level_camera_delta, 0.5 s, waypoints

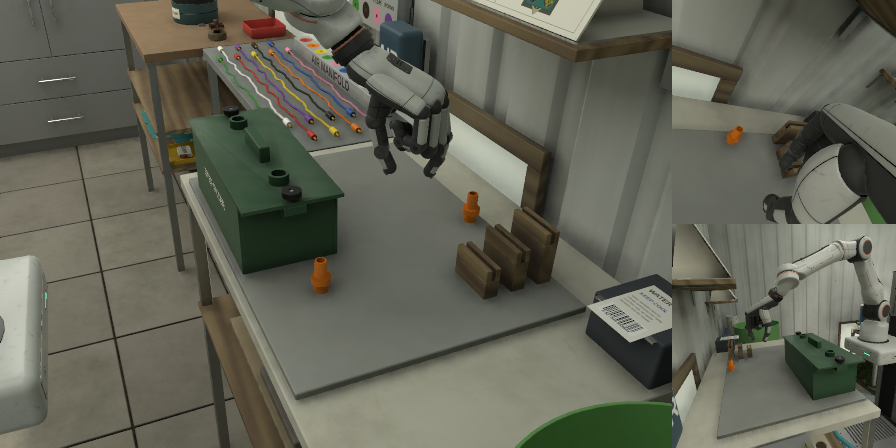R 117 459 929, 4 100 -3, 96 -5 -26, 24, tips 22 35 176, 21 98 178, 9 62 105, -14 57 94, -30 55 85. Base. Camera 612, 0 52 85, 100 0 0

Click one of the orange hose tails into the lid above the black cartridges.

R622559561500476495500t500500500i500499500m500500501r500500500l500500500 B500500500
